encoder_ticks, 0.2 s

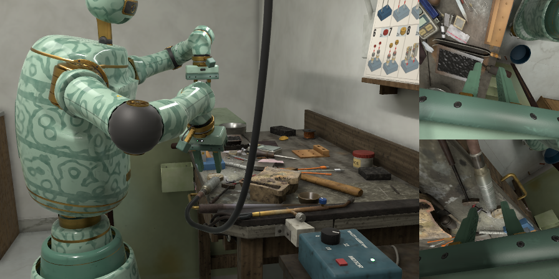R joints 87 58 -81 136 -125 81 162, 408 -134 65, 13 39 -91, -95 31 -1, 40. L joints 119 65 -82 132 -116 127 -57, 380 262 196, -1 1 -100, -99 -16 1, 26. Torso joints 217. Base. Camera 431 -1193 376, -2 98 -22, 100 1 -2
3039,2705,1132,3597,621,2972,3896,40,3397,2790,1113,3550,730,3498,1402,26,217,0,0,2048

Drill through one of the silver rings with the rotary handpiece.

3038,2705,1132,3597,621,2971,3896,40,3397,2789,1113,3549,730,3498,1402,27,217,0,0,2048
